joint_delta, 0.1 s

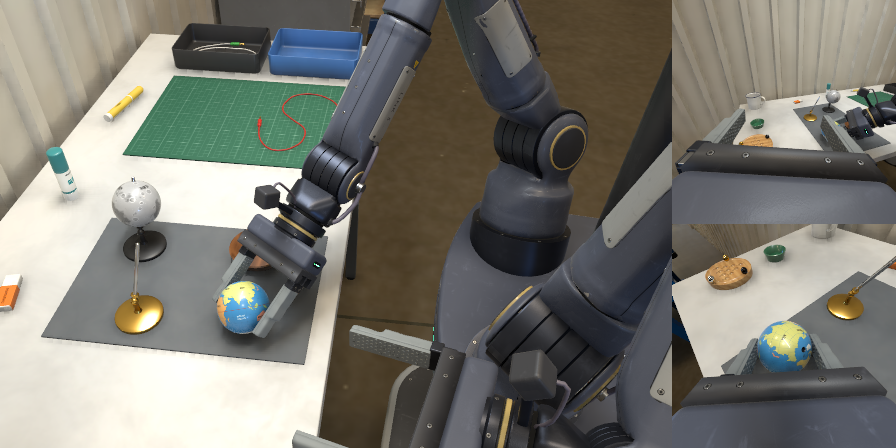R joints -38 42 -3 114 145 17 8, 436 161 31, 40 71 -58, 87 -50 0, 72. L joints 53 -29 -30 141 72 78 39, 263 355 214, 98 -16 -7, -17 -98 -13, 110. Torso joints 376. Camera 211 610 646, 16 -71 -68, -98 -22 0

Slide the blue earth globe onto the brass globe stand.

R500500501499500499501488
